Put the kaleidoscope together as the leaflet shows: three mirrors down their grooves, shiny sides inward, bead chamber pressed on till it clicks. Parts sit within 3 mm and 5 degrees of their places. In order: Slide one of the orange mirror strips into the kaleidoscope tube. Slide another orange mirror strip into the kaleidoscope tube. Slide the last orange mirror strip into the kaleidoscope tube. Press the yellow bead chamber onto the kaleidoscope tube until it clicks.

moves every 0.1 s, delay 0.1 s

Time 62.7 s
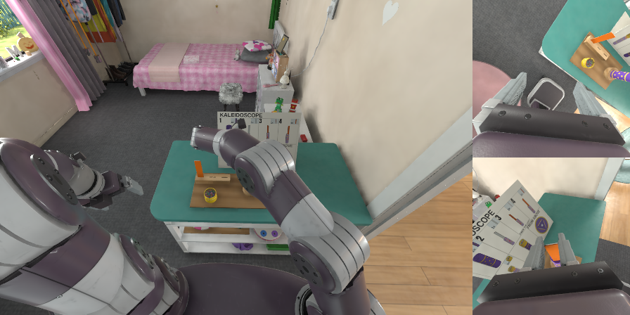C548 R518626374572557539548500412029e513566301 L416625319504595530591484539094e454531261

hold
hold
hold
R501500499
R501509499
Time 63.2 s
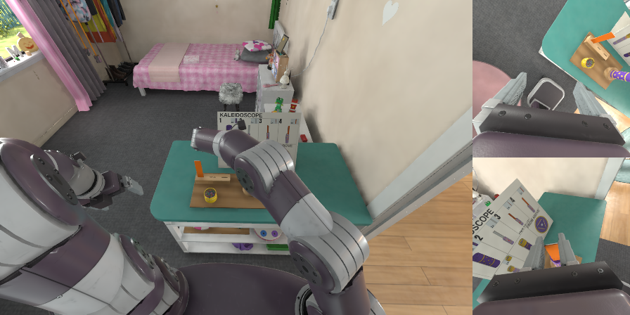C548 R518627374572557539548500412029e513566301 L416625319504595530591484539094e454531261

R501519499
R501529499
R501535499
R502538499
R502539498
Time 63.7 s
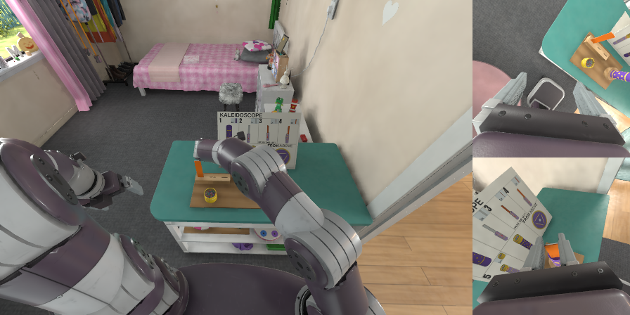C548 R518642374573557539548500412029e511574304 L416625319504595530591484539094e454531261

R501538498
R500533499
R501525499
R501516499
R501508498
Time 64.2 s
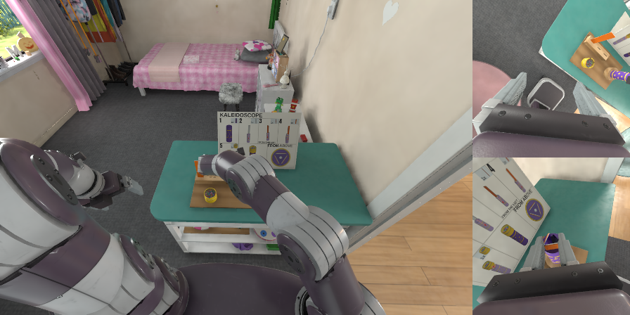C548 R519658374572557539548500412029e508584307 L416625319504595530591484539094e454531261

hold
hold
hold
R501498499500500500521
R500495499
R496487500500498500500
